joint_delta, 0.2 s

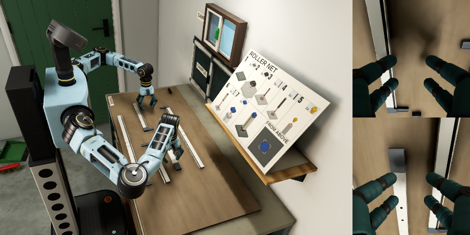R joints 60 60 -62 118 -103 91 52, 437 -218 69, 8 8 -99, -100 -2 -8, 38, tips 18 -27 131, 19 27 131, -19 26 131, -19 -27 131. L joints 79 60 -84 113 -94 85 53, 440 216 67, 1 -8 -100, 100 0 1, 37, tips 18 26 131, 19 -27 131, -19 -27 131, -19 27 131. Torso joints 657. Base. Camera 122 -1026 937, 30 74 -60, 94 -34 6

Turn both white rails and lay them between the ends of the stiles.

R500470474562496564585499t500500500i500500500m500500500r500500500 L514506466599472525597499t500500500i500499500m500500500r500500500 T499
